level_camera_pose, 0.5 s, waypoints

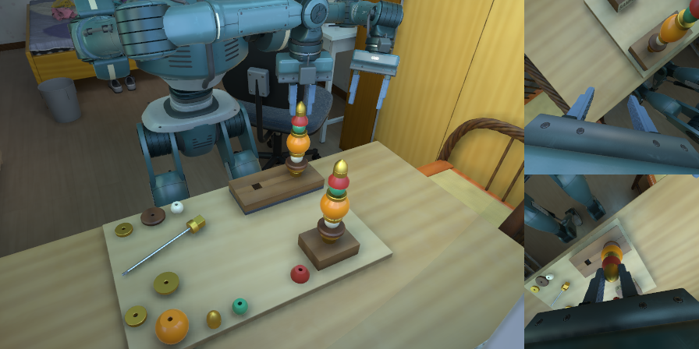R 86 390 733, 0 100 0, 99 0 10, 25. L 265 435 855, -17 91 -38, -91 0 41, 60. Base. Camera 1404, 0 62 79, 100 0 0
R521597433500600500599500510025 L566609464483591462409500541060 B500500500

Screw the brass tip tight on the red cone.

R521597433500600500553500415000
